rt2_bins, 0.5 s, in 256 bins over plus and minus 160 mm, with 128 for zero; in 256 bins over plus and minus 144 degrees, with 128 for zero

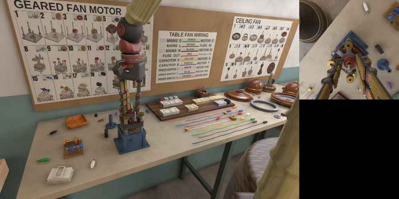R 393 433 169, 0 -1 -100, 35 94 -1, 34. Camera -174 368 459, 91 -1 -41, 1 -100 4

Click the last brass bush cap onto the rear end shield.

0 128 126 162 128 128 128 158
